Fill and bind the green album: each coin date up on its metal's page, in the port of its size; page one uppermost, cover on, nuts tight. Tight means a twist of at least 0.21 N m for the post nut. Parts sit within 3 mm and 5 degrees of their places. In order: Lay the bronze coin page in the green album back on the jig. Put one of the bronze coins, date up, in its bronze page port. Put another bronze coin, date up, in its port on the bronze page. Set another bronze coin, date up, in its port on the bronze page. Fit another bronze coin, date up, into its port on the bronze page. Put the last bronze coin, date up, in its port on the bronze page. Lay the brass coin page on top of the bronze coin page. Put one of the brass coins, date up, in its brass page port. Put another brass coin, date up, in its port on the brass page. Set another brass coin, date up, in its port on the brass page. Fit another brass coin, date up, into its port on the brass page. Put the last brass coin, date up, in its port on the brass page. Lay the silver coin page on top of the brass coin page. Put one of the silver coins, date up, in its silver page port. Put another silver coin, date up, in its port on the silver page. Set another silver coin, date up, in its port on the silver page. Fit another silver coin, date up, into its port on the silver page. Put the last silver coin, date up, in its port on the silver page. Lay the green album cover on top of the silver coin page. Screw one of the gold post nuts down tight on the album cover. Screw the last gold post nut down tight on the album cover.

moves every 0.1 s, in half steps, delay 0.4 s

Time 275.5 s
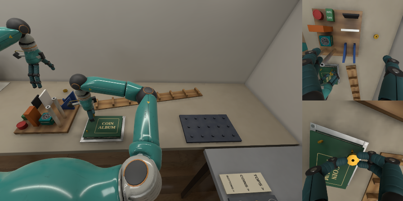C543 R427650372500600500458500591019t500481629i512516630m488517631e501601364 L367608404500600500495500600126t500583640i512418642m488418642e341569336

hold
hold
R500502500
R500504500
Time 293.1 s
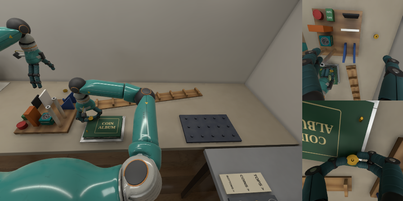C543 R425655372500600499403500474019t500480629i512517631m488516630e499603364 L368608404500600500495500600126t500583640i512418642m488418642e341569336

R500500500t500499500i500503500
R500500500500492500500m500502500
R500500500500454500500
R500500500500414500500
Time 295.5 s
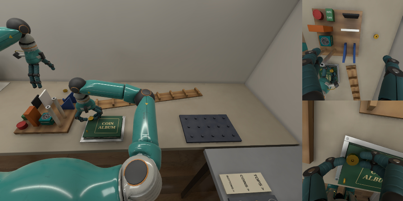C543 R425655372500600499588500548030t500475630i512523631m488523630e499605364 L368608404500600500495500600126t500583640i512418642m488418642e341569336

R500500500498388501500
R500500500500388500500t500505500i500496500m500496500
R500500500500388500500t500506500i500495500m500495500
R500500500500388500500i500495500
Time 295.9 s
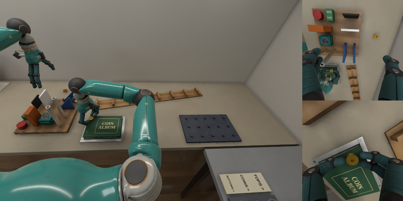C543 R425655372501600499523501597030t500475630i512523631m488523630e498605364 L368608404500600500495500600126t500583640i512418642m488418642e341569336

R500502500500388500500t500498500i500495500m500495500
R500502503500404500500t500498499i500500499m500500501
R500502503499480498500t500501498i500499499m500499499
R500500500499562498500t500505497i500497498m500498498
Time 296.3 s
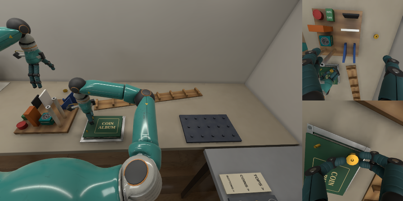C543 R425655372500600499444501583025t500479630i512521631m488520630e499605364 L368608404500600500495500600126t500583640i512418642m488418642e341569336

R499500498500602500500t500507498i500495499m500496498
R500500500501610502500t500505498i500497499m500497499e503492500
R500500500500612500500t500505499i500498499m500496499
R500500500500612500500t500503499m500497499
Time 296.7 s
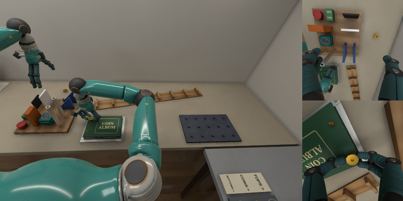C543 R425655372500600499409501542023t500478629i512518630m488518631e498605364 L368608404500600500495500600126t500583640i512418642m488418642e341569336

R500500500502612499500i500498499
R500500500502612499500t500504499m500496499
R500500500500612500500t500503499
R500500500501612502500t500504499i500497499m500495498
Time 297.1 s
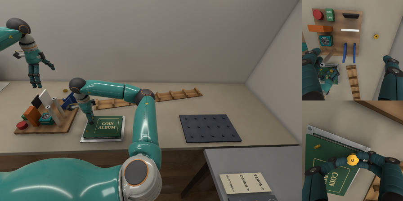C543 R425655371500600499464501593019t500480628i512516630m488517630e499604364 L368608404500600500495500600126t500583640i512418642m488418642e341569336

R500502500500612500500t500503499m500496498
R500502500500612500500i500498499
R500500500500612500500
R500500500502612499500t500504498i500497499m500495498
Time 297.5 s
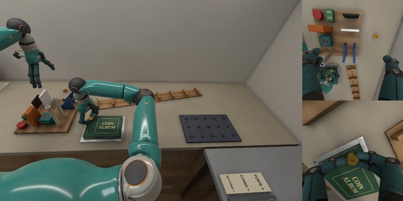C543 R425655371500600499544501590019t500480629i512516630m488517630e499604364 L368608404500600500495500600126t500583640i512418642m488418642e341569336

R500502500502614499500t500503499m500496498
R500500500500612500500t500504499m500495498
R500500500500612500500t500504498
R500502500500612500500
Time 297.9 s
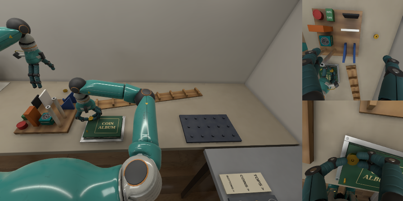C543 R425655372500600499596500529019t500480629i512516630m488517630e499604364 L368608404500600500495500600126t500583640i512418642m488418642e341569336

R500502500502612499500t500503499i500498499m500496498
R500502500500612500500t500504499i500497499m500495498
R498500501500612500500t500504498i500497498
R498500501500612500500t500505498i500496498
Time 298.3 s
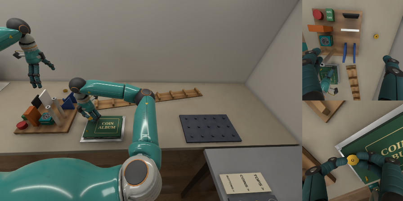C543 R425655372500600499586499449019t500480629i512516630m488517630e499604364 L368608404500600500495500600126t500583640i512418642m488418642e341569336

R500502500502612499500
R500502500502614499500m500494497
R498500501502612499500
R498500501501612502500e500492500
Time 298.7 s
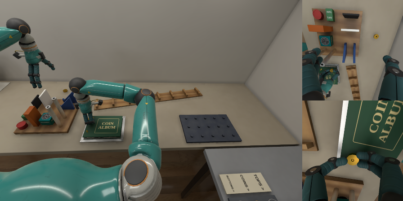C543 R425655372500600499521499402019t500480629i512516630m488517630e499604364 L368608404500600500495500600126t500583640i512418642m488418642e341569336

R498502501501612502500
R498502501500606500500t500503499i500497499m500496498
R498500501500568500500t500501500i500499500m500499500
R500500500500528500500t500499500i500501500m500501500
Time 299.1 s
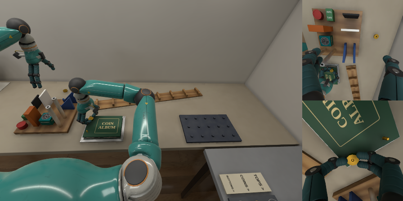C543 R425655371501600499443500418019t500480629i512516630m488517630e498604364 L368608404500600500495500600126t500583640i512418642m488418642e341569336

R500502500500508500500t500498500i500502500m500502500
R500502500t500497500i500504500m500504500
Rt500496500i500505500m500505500
hold
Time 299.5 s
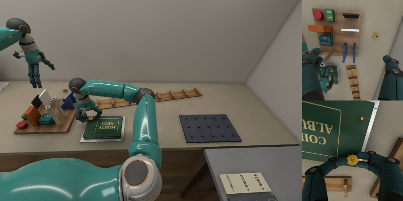C543 R425655371500600499404500474019t500480629i512516630m488517630e499603364 L368608404500600500495500600126t500583640i512418642m488418642e341569336

Ri500503500
R500500500500492500500i500502500
R500500500500456500500
R500500500500418500500
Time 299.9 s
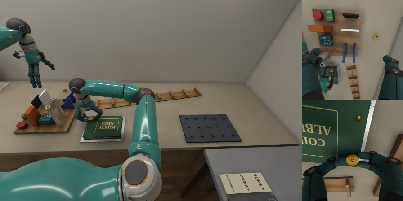C543 R425655372500600499403500477026t500477629i512520630m488521630e499603364 L368608404500600500495500600126t500583640i512418642m488418642e341569336

R500500500500400500500
R500500500500398500500
R500500500500396500500
R500500500499396498500
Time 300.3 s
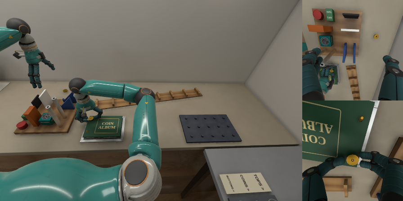C543 R425655372500600499406500465031t500475629i512523630m488523630e499603364 L368608404500600500495500600126t500583640i512418642m488418642e341569336

R500500500499396498500
R498500501500396500500
R500500500498396501500
R500500500498396501500
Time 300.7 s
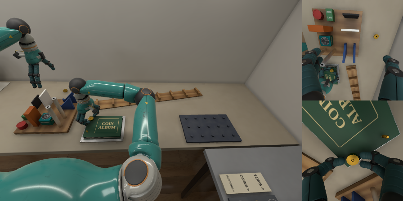C543 R425655372500600499455500411031t500475629i512523630m488523630e499604364 L368608404500600500495500600126t500583640i512418642m488418642e341569336

R500500500500396500500
R500500500500396500500
R500498500500394500500
R500498500500396500500
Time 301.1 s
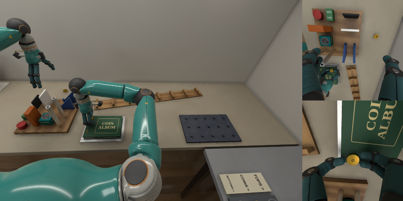C543 R425655372500600499530499405031t500475629i512523630m488523630e499604364 L368608404500600500495500600126t500583640i512418642m488418642e341569336

R500500500500396500500
R500500500500396500500
R500500500500396500500
R500500500500396500500t500505500i500496500m500496500
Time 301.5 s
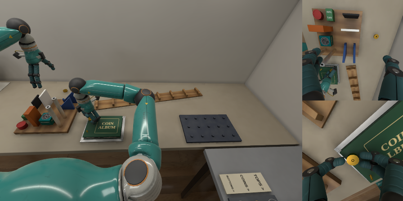C543 R425655372500600499588499452031t500475629i512523630m488523630e499604364 L368608404500600500495500600126t500583640i512418642m488418642e341569336

R500500500500396500500t500506500i500495500m500495500
R500500500498396501500
R500500500497396500500t500499500i500495500m500495500
R501502502500410500500i500500501m500500501
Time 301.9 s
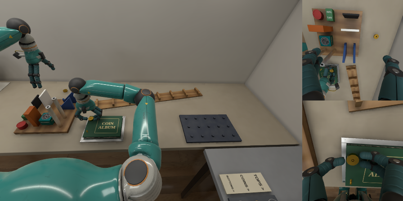C543 R425655372500600499597500526031t500475629i512523630m488523630e499605364 L368608404500600500495500600126t500583640i512418642m488418642e341569336

R500502500500480500500t500501499i500499499m500499499
R500500500500556500500t500504498i500498498m500498498
R500500500500596500500t500503499i500499499m500498499
R500500500502604499500t500501500
